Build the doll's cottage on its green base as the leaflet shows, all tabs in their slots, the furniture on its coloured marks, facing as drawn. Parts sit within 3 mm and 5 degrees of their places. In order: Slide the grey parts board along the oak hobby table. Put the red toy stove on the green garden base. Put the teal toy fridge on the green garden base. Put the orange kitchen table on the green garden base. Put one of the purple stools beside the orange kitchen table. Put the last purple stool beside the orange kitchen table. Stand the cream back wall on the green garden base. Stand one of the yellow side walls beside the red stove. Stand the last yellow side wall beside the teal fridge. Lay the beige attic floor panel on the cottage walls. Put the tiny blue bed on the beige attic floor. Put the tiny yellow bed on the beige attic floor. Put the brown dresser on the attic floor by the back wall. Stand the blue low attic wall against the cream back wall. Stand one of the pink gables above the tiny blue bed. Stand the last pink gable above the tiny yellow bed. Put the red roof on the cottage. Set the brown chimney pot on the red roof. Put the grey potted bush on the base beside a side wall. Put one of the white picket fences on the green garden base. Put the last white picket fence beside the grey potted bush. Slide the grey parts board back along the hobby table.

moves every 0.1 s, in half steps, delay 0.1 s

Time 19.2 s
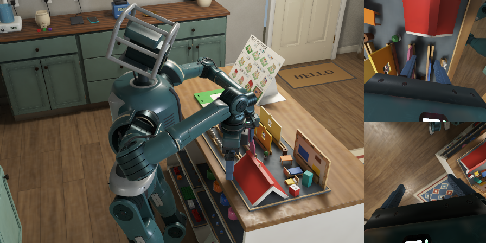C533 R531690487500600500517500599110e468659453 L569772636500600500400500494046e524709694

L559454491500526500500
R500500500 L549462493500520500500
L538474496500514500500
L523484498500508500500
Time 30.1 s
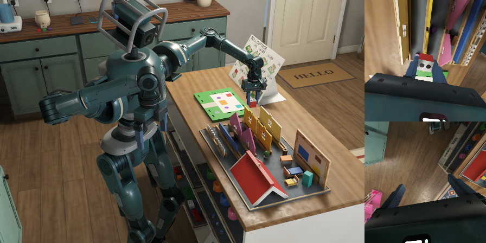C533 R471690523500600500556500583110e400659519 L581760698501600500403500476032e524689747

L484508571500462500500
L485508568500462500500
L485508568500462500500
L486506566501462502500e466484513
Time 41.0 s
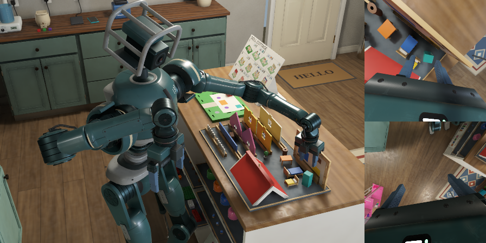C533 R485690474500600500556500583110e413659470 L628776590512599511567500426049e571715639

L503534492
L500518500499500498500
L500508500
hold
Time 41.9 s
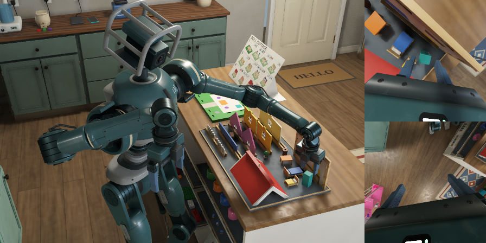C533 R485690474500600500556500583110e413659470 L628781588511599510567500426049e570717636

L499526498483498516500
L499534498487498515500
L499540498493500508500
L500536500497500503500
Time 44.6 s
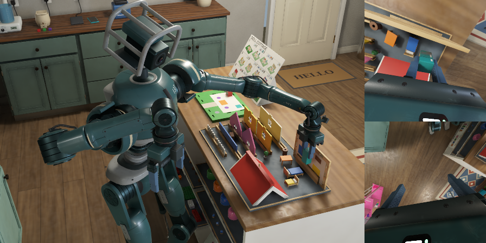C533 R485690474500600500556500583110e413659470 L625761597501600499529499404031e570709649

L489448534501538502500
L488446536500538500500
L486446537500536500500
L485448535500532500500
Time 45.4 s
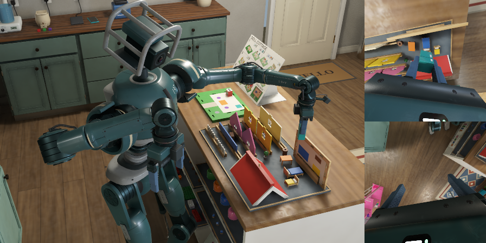C533 R485690474500600500556500583110e413659470 L620742610501600500487500401031e568702662

hold
hold
hold
B499501500
B496503500
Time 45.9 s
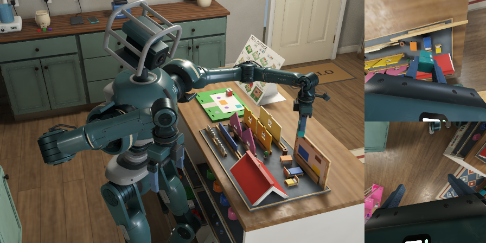C533 R485690474500600500556500583110e413659470 L620741610500600500486500401031e568701662

B491507500
B485513500
B478519500
B472524500
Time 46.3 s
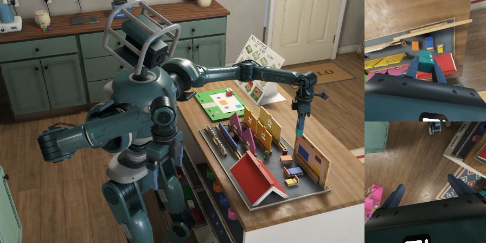C533 R483690481500600500556500583110e411659477 L618741618500600500486500401031e566701670

B467528500
B463531500
B460534500
B458536500
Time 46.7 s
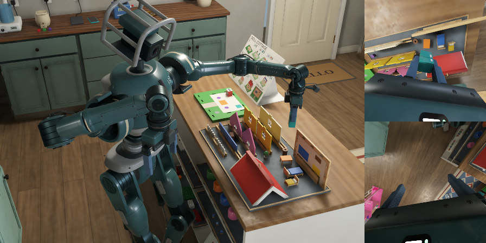C533 R478690501500600500556500583110e406659496 L613741637500600500486500401031e560701689

B456537500
B456537500
B457537500
B459535500
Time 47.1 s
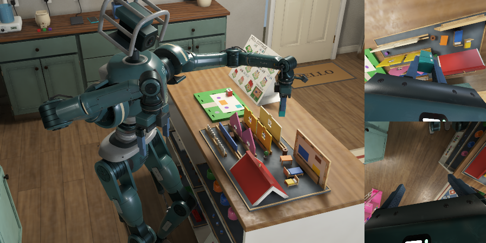C533 R471690524500600500556500583110e399659520 L606741660501600500486500401031e554701712

B461533500
B464530500
B469526500
B474522500
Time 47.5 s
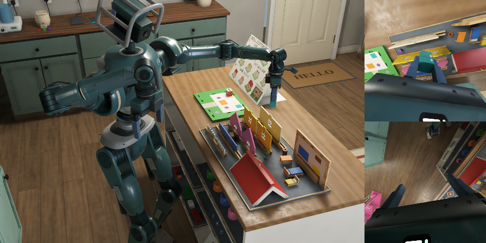C533 R466690542500600500556500583110e394659539 L601741678501600499486500401031e548701732

B480517500
B487511500
B494505501
hold
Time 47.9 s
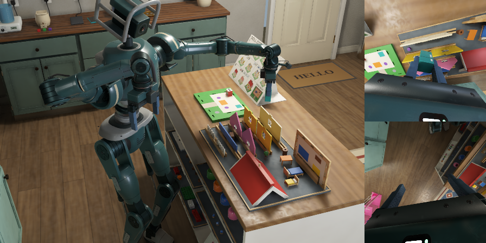C533 R463690552500600500556500583110e392659547 L598741688501600499486499401031e546701740

hold
hold
hold
L499500503
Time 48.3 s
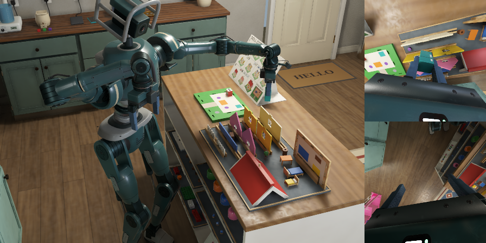C533 R464690551500600500556500583110e392659546 L598741687500600500486500401031e546701739

L497504508500506500500
L492508517500512500500
L489512529500522500500
L485514540500530500500
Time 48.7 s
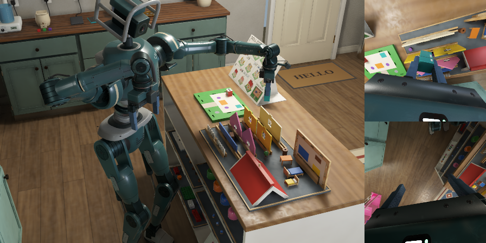C533 R464690551500600500556500583110e392659547 L597743691501600500477500403031e544701743

L485516544500536500500
L484516542500538500500
L485514540500540500500
L485514540500540500500
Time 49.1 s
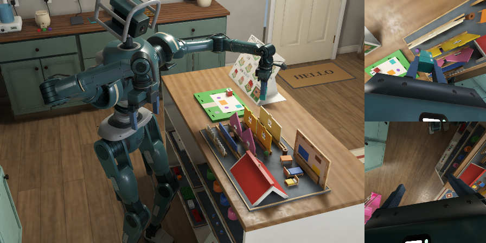C533 R464690551500600500556500583110e392659547 L594746699501600500455500411031e540701751

L486514537501538502500
L488514536501538502500
L487514534500538500500
L487514534500538500500
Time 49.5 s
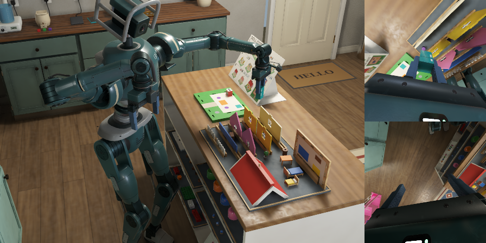C533 R464690551500600500556500583110e392659547 L591749708500600500429500430031e535700758

L488512532500540500500
L488512532500540500500
L488512532500538500500
L488512532500538500500
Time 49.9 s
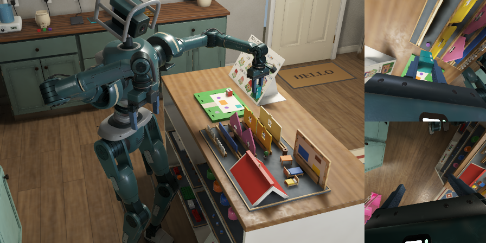C533 R464690551500600500556500583110e392659547 L589751714501600500414500450031e531698763

L488512532500540500500
L488512532500540500500
L487512530500538500500
L489512529500538500500
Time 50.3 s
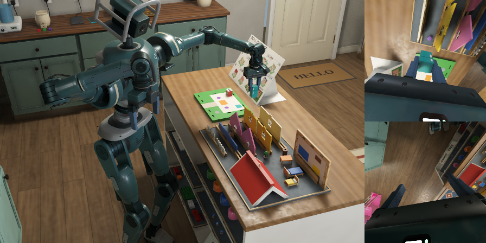C533 R464690551500600500556500583110e392659547 L586754721501600500402501480031e527695767

L490512531500538500500
L490512531500538500500
L489512529500540500500
L489512529500540500500
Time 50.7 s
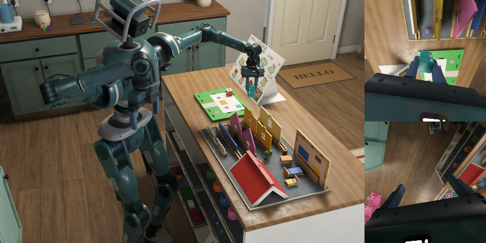C533 R464690551500600500556500583110e392659547 L584757726501600500400501505031e523693770

L488512532500538500500
L488514532500538500500
L489514529500540500500
L489514529500540500500
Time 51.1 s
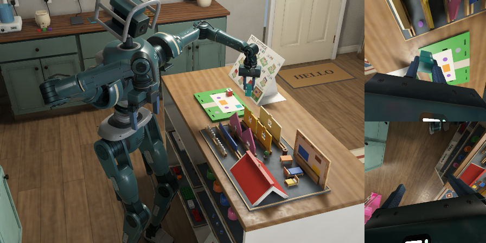C533 R464690551500600500556500583110e392659547 L582760733501600500406501533031e519690773

L488516532500538500500
L488518532500538500500
L487518530500538500500
L488520532500540500500
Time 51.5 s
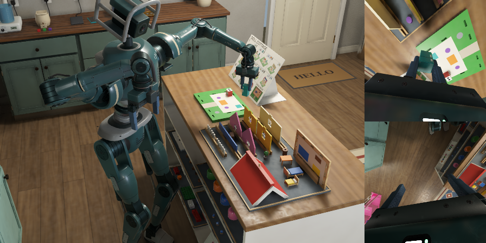C533 R464690551500600500556500583110e392659547 L579763739501600499419501558031e516687775

L488522532500540500500
L488524532500538500500
L488528532500538500500
L488532532500540500500
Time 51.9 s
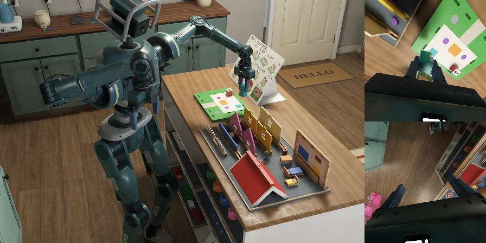C533 R464690551500600500556500583110e392659547 L577768746500600499439501579031e514685776

L490536531500540500500e494506505
L489542529500538500500e498504501
L493550523499530498500e507506497
L491556519502520499500e511512495
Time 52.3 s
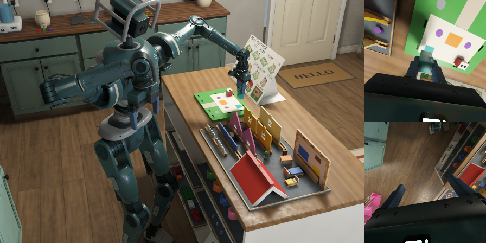C533 R464690551500600500556500583110e392659547 L575778753500600499465501594031e513686776

L496548511
L499536503
L500518500500500500500
L500508500
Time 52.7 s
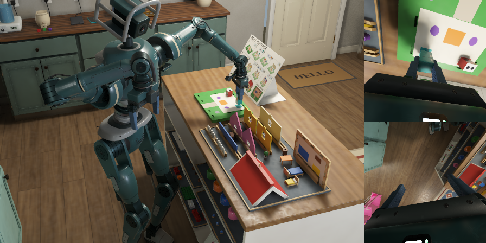C533 R464690551500600500556500583110e392659547 L574786754501600499469501595031e516689775

hold
hold
hold
L500506500
L501514502502500499500
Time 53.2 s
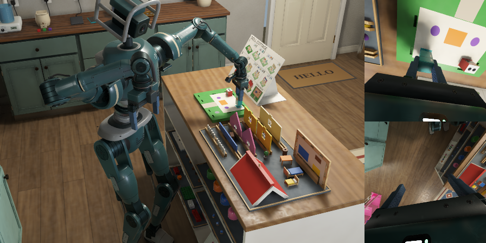C533 R464690551500600500556500583110e392659547 L574786754501600499469501595031e516689775

L499518503
L500516500
L500510500
hold
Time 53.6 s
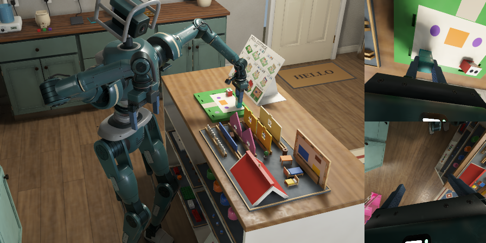C533 R464690551500600500556500583110e392659547 L574789755501600500469500595031e517690774

hold
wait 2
L500506500500502500511
hold
L500506500500500500500
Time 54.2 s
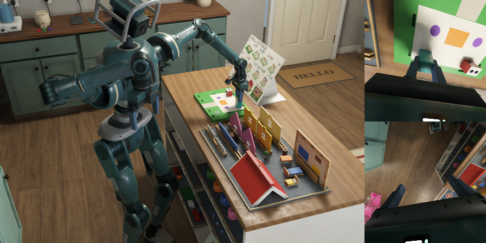C533 R464690551500600500556500583110e392659547 L574790755501600500469500595035e517690774

hold
hold
hold
hold
L502488499
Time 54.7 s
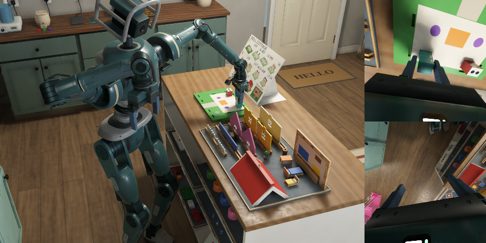C533 R464690551500600500556500583110e392659547 L574790755501600500469500595042e517690774

L500472500
L500446500
L501426497500500500512
L505412487
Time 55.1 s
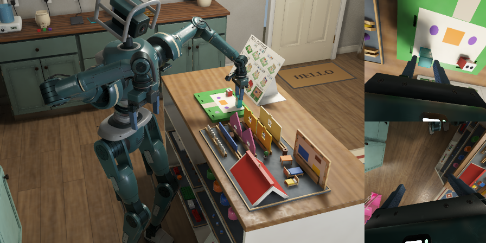C533 R464690551500600500556500583110e392659547 L574777754501600500469500595048e513686776

L509410472500502500500
L518424448500506500500
L525444425498508501500
L530466407498510501500
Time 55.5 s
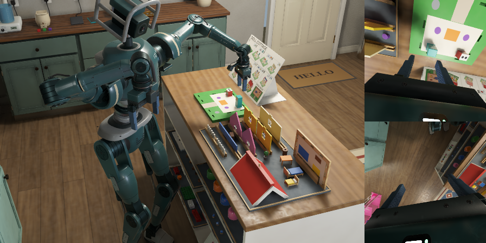C533 R464690551500600500556500583110e392659547 L577764744501600500473501596054e513685776

L532480402501512502500
L534492401501512502500
L534500401500510500500
L532504400500510500500
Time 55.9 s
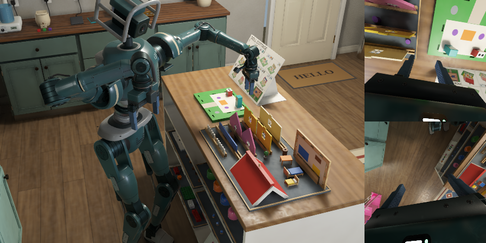C533 R464690551500600500556500583110e392659547 L585761721500600500481500598054e525695768

L531504405500510500500e556536444
L528502417499508498500
L523502430499506498500
L513502452500504500500
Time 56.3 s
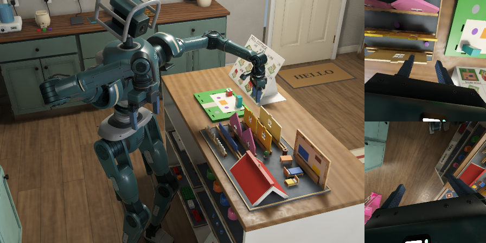C533 R464690551500600500556500583110e392659547 L590762706501600500486500599054e535702757

L508500470
L505500487
hold
hold
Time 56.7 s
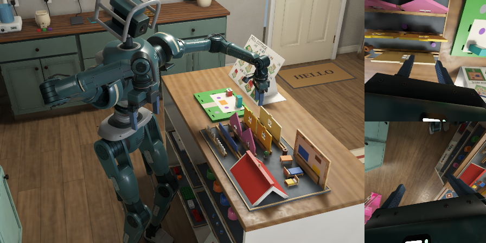C533 R464690551500600500556500583110e392659547 L591762702501600500487500599054e537703754

L500500500
B501499500
B504496500
B511491500
B519484500
B527478500
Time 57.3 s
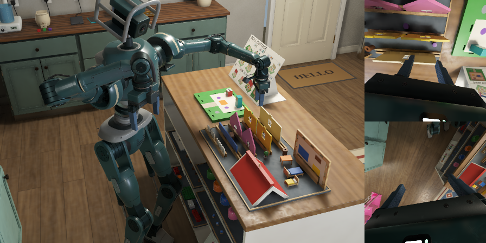C533 R464690548500600500556500583110e393659541 L592762699501600500487501599054e539703749

B532473500
B537469500
B540466501
B542464501
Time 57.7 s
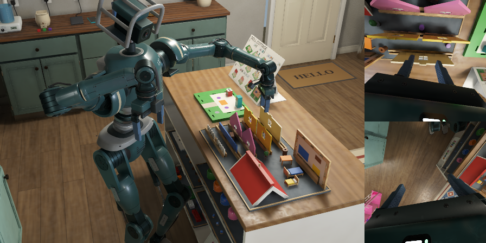C533 R470690530500600500556500583110e399659522 L597762681501600500487500599054e544703730

B542464500
B541466500
B537469500
B533473500
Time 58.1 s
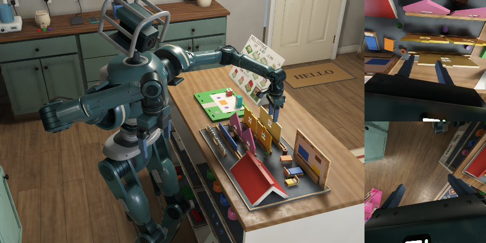C533 R476690507500600500556500583110e405659501 L604762658501600500487500599054e550703708

B527477500
B520483500
B512489500
hold
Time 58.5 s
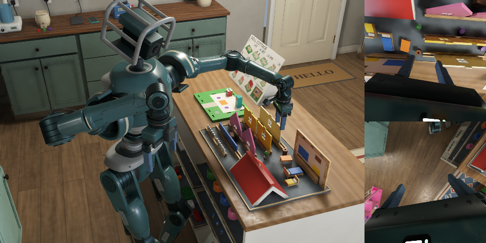C533 R480691494500600500556500583110e408659489 L608762645500600500487500599054e554703697

hold
L500502500 B500500500
L503506488
L509516472500502500500
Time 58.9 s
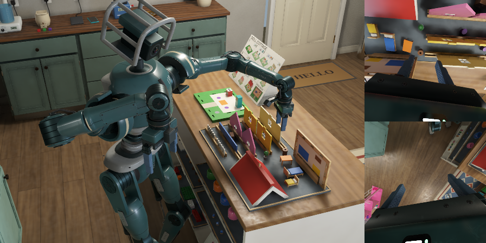C533 R480690494500600500556500583110e408659489 L608762644501600500487500599054e554704696

L518530448500504500500
L522544433500506500500
L522568433500508500500
L517586446500508500500
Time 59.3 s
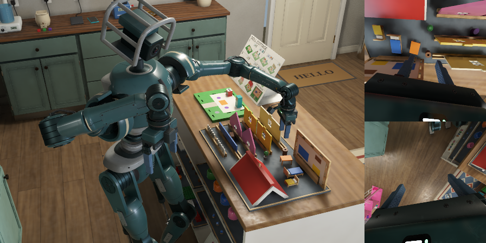C533 R480690494500600500556500583110e409659489 L611769633500600500490500599054e559709684

L510590469
L505580487499502498500
L501558497
L499536498
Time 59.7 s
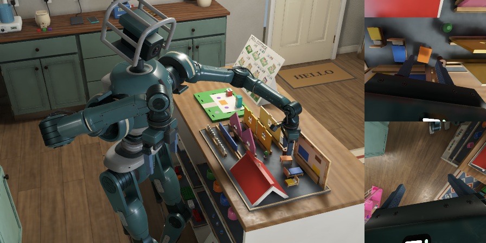C533 R480690494500600500556500583110e409659489 L613787627500600500493500600054e560716677

L500516500
L500506500
hold
hold
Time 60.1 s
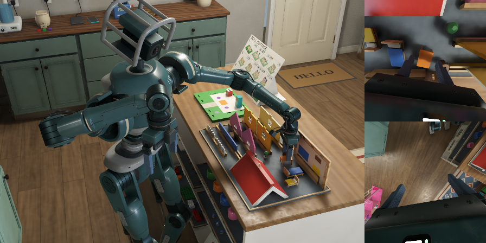C533 R480690494500600500556500583110e408659489 L613790627500600500493500600054e560717677

hold
L503506501
L503514501
L503522501
L503526501
L502524499
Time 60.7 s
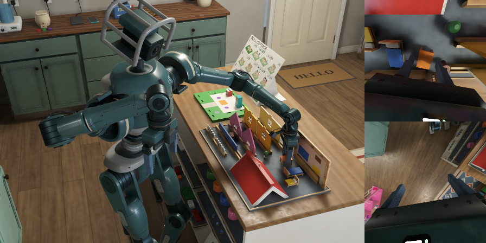C533 R480690494500600500556500583110e409659489 L614794627500600500493500600054e560719675

L500516500
L500508500
hold
hold
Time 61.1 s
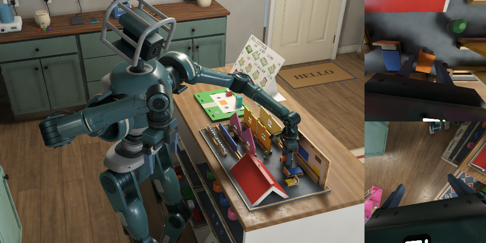C533 R480690494500600500556500583110e408659489 L614797627500600500493501600054e560720674

L500500500501500502460
L500500500501500502460
L500500500500500500460
L500500500500500500460
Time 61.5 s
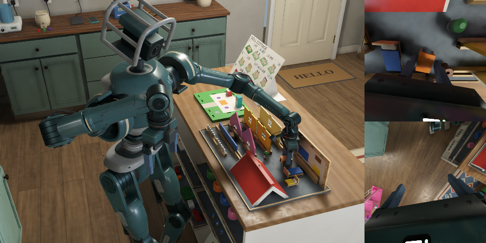C533 R480690494500600500556500583110e409659489 L614797627500600500493500600037e560720674

L500500500500500500490
L500500500500500500490
L500500500500500500490
hold
hold
